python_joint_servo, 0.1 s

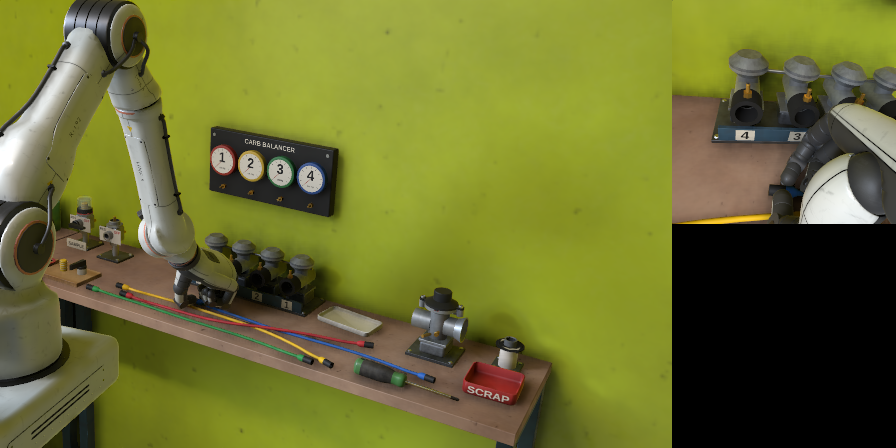R joints 5 37 124 12 -28 40, 656 -14 1, 24 32 -92, 82 -58 1, 0, tips 25 55 155, 25 84 157, 9 62 105, -14 57 93, -31 56 85. Torso joints 576. Base. Camera -766 -673 724, 92 23 -32, 27 -96 7
arm.servo_j([0.086, 0.644, 2.164, 0.206, -0.495, 0.707])
arm.gripper.move(0.000)
arm.move_thumb(0.025, 0.055, 0.155)
arm.move_index(0.025, 0.084, 0.157)
arm.move_middle(0.009, 0.062, 0.105)
arm.move_ring(-0.014, 0.057, 0.093)
arm.move_little(-0.031, 0.056, 0.085)
torso.move(0.576)
base.move(0.000, 0.000, 0.000)

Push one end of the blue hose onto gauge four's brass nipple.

arm.servo_j([0.086, 0.646, 2.163, 0.205, -0.497, 0.708])
arm.move_thumb(0.024, 0.059, 0.155)
arm.move_middle(0.008, 0.062, 0.105)
arm.move_little(-0.030, 0.056, 0.085)
